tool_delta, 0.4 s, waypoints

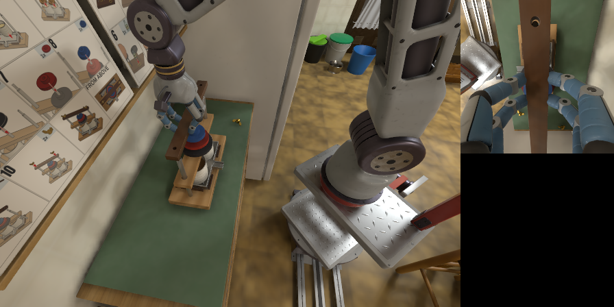R -122 390 405, 2 100 1, -99 1 16, 25, tips 18 -20 145, 18 21 146, -18 20 145, -18 -20 146. Base. Camera 688, 0 79 61, 100 0 0

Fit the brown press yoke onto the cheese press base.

R498500503500500500485t500534481i500454470m500453469r500546470
